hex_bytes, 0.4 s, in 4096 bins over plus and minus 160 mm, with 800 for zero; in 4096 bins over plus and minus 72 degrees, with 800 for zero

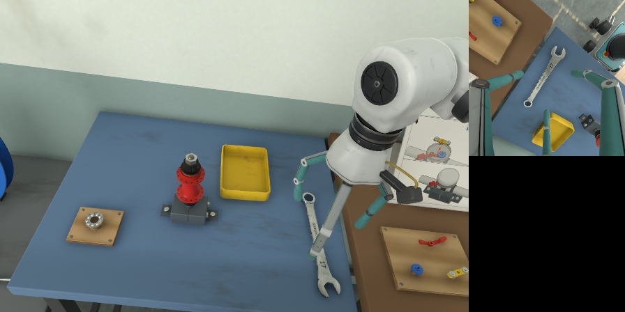R 207 479 322, 0 100 -1, -100 0 -5, 117, tips 0 -64 200, 57 32 200, -56 32 200. Camera 554, 8 71 70, 99 -11 0

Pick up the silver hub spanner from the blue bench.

80080A93780080080086C8008BF80075F7A47FF8A17A37FF
